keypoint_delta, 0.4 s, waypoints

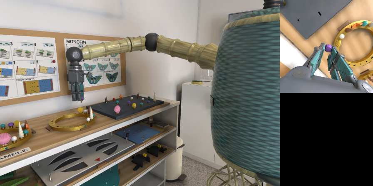R -345 235 965, 1 100 0, -12 0 -99, 19. Base. Camera 1162, 0 21 98, 100 0 0

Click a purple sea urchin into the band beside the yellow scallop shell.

R477512452491500481505500519 B500500500
